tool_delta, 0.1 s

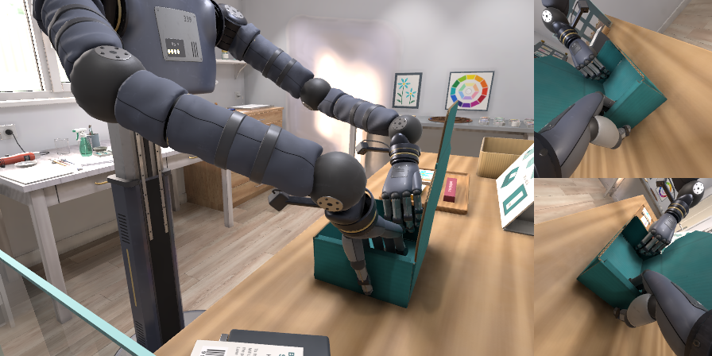R 161 318 460, 18 98 -11, 54 0 84, 15, tips 15 33 125, 21 63 126, 4 63 126, -13 61 122, -28 62 109. L 284 317 658, 18 98 -13, 55 1 83, 3, tips 17 -41 122, 22 -59 124, 5 -59 124, -12 -59 121, -27 -59 110. Base. Camera 1195, 0 29 96, 100 2 0

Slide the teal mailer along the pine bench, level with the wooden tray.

R499497502500500499494t500506500i500499500m500499500r501501500l500495500 L502501510499501500497t504469483i498517493m500508497r500504499l500501500
